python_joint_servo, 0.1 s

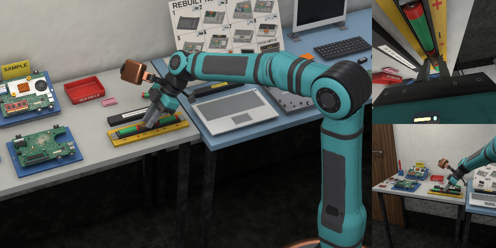R joints 11 7 109 38 57 -87, 750 -22 40, 31 46 -83, -83 55 0, 21. Camera -93 1209 1351, 37 -65 -66, -85 -52 4
arm.servo_j([0.199, 0.120, 1.898, 0.666, 0.987, -1.526])
arm.gripper.move(0.021)

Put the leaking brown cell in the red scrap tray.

arm.servo_j([0.198, 0.121, 1.899, 0.665, 0.986, -1.526])
arm.gripper.move(0.000)
